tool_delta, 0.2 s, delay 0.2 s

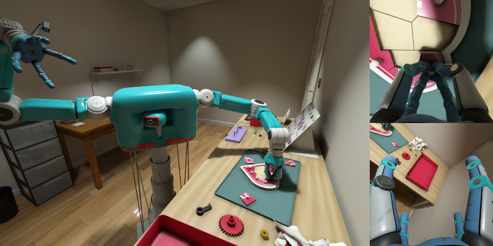R -403 -9 531, 77 53 -36, -49 12 -87, 126, tips 0 -73 123, 72 0 123, 0 72 123, -72 0 123. L 399 529 687, 0 100 0, 95 0 32, 8, tips 0 11 123, 10 0 123, 0 -10 123, -11 0 123. Base. Camera 570, -1 33 94, 100 4 0

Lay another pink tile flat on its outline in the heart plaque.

R500500500 L500500504500500500492t500496498i491501496m500507497r509501496
